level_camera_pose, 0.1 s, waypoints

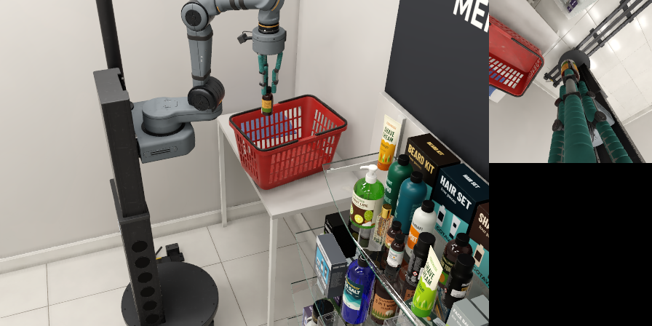R 69 830 1532, 0 100 -1, 32 -1 -95, 23. Base. Camera 1399, 0 59 80, 100 1 0
R517708633500600499532499405023 B500500500

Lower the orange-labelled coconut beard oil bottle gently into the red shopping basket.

R517707633500600499532499405014 B500499500
